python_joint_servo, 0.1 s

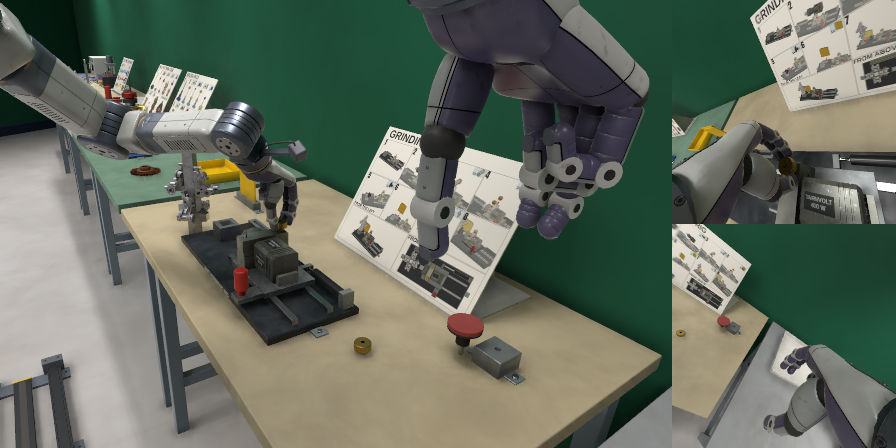R joints -17 116 18 120 91 -45 36, 501 -329 366, 0 0 -100, 98 17 0, 71, tips 15 4 124, 23 90 126, 6 90 125, -10 41 66, -22 39 59. L joints 32 46 -47 114 16 -101 91, 511 290 120, 1 0 -100, -68 -73 0, 24, tips 14 -27 124, 24 -65 125, 6 -66 125, -10 -40 66, -21 -39 59. Torso joints 779. Base. Camera 328 -535 466, 32 87 -38, 94 -33 4
right.servo_j([-0.293, 2.032, 0.314, 2.090, 1.580, -0.787, 0.631])
right.gripper.move(0.071)
right.move_thumb(0.015, 0.004, 0.124)
right.move_index(0.023, 0.090, 0.126)
right.move_middle(0.006, 0.090, 0.125)
right.move_ring(-0.010, 0.041, 0.066)
right.move_little(-0.022, 0.039, 0.059)
left.servo_j([0.553, 0.800, -0.825, 1.988, 0.285, -1.767, 1.580])
left.gripper.move(0.024)
left.move_thumb(0.014, -0.027, 0.124)
left.move_index(0.024, -0.065, 0.125)
left.move_middle(0.006, -0.066, 0.125)
left.move_ring(-0.010, -0.040, 0.066)
left.move_little(-0.021, -0.039, 0.059)
torso.move(0.779)
base.move(0.000, 0.000, 0.000)

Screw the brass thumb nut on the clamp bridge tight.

right.servo_j([-0.297, 2.034, 0.314, 2.091, 1.577, -0.784, 0.635])
right.move_index(0.023, 0.089, 0.126)
right.move_middle(0.006, 0.089, 0.125)
right.move_ring(-0.010, 0.041, 0.065)
right.move_little(-0.021, 0.039, 0.059)
left.servo_j([0.542, 0.935, -0.854, 2.033, 0.379, -1.488, 1.342])
left.gripper.move(0.005)
left.move_thumb(0.017, -0.054, 0.114)
left.move_index(0.022, -0.053, 0.121)
left.move_middle(0.005, -0.055, 0.120)
left.move_ring(-0.010, -0.040, 0.063)
left.move_little(-0.020, -0.039, 0.056)
torso.move(0.780)
